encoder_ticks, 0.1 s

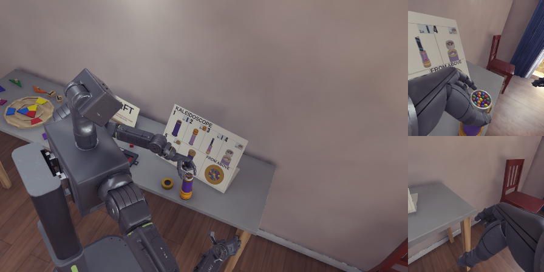R joints -7 73 -34 102 -8 -11 126, 446 -358 851, 29 55 -79, 90 -43 3, 72, tips 12 -3 105, 18 81 106, 3 81 106, -10 82 102, -23 82 89. L joints 27 32 -56 104 43 -32 62, 467 -37 919, -13 -78 -61, -99 17 0, 34, tips 13 -7 104, 12 -71 105, 6 -36 62, -8 -34 55, -18 -33 50. Torso joints 802. Base. Camera -148 -701 2128, 49 49 -72, 80 -59 14
1969,2880,1658,3210,1962,1923,3482,72,12,-3,105,18,81,106,3,81,106,-10,82,102,-23,82,89,2359,2412,1405,3230,2533,1685,2753,34,13,-7,104,12,-71,105,6,-36,62,-8,-34,55,-18,-33,50,802,0,0,2048

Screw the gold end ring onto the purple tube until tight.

1980,2870,1649,3219,1966,1920,3475,72,12,-4,105,18,81,106,3,81,106,-10,81,102,-23,82,88,2364,2423,1411,3245,2541,1675,2757,35,13,-7,104,12,-71,105,6,-37,62,-8,-34,56,-18,-33,50,802,0,0,2048
